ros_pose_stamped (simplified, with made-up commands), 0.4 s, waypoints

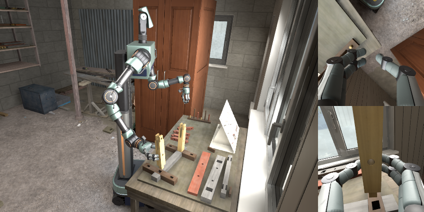R 242 -617 176, 81 -59 4, -58 -81 -10, 32, tips 0 -24 145, 12 25 146, -12 25 146. L 422 244 171, 0 0 -100, -49 87 0, 19, tips 0 18 146, 12 -18 147, -12 -17 147. Base. Camera 296 -1601 915, -6 91 -40, 100 8 3
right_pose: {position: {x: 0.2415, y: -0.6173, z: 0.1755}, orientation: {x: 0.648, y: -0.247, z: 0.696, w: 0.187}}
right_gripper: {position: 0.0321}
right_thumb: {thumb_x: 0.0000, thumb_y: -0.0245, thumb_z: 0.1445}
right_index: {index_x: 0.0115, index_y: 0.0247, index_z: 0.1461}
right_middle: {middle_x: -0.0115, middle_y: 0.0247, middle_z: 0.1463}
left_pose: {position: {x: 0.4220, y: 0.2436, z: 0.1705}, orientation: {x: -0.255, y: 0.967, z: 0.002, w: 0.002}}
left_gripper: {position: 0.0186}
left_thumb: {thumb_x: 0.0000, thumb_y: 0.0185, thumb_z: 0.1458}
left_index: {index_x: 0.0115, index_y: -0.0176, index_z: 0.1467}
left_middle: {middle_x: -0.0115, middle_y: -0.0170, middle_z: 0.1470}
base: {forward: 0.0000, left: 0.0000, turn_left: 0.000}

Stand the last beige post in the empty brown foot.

right_pose: {position: {x: 0.2374, y: -0.6075, z: 0.1666}, orientation: {x: 0.682, y: -0.188, z: 0.682, w: 0.187}}
right_gripper: {position: 0.0171}
right_thumb: {thumb_x: 0.0000, thumb_y: 0.0042, thumb_z: 0.1320}
right_index: {index_x: 0.0115, index_y: -0.0012, index_z: 0.1361}
right_middle: {middle_x: -0.0115, middle_y: -0.0008, middle_z: 0.1369}
left_pose: {position: {x: 0.4221, y: 0.2436, z: 0.1705}, orientation: {x: -0.255, y: 0.967, z: 0.002, w: 0.002}}
left_gripper: {position: 0.0180}
left_thumb: {thumb_x: 0.0000, thumb_y: 0.0182, thumb_z: 0.1452}
left_index: {index_x: 0.0115, index_y: -0.0180, index_z: 0.1465}
left_middle: {middle_x: -0.0115, middle_y: -0.0168, middle_z: 0.1470}
